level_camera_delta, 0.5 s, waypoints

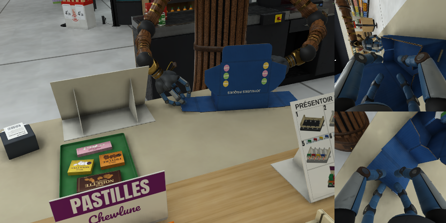R 49 699 1376, 63 77 3, 6 0 -100, 39, tips 0 -30 179, 29 0 179, 0 29 179, -31 0 179. L 403 616 1394, -90 43 -7, 26 66 70, 64, tips 0 42 179, 42 0 179, 0 -42 179, -42 0 179. Base. Camera 735, -2 49 87, 100 5 0

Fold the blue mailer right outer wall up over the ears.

R510479500500500504501t500500500i500500500m500500500r503501500 L498511501503501505503t500504501i500500500m500500501r485513502
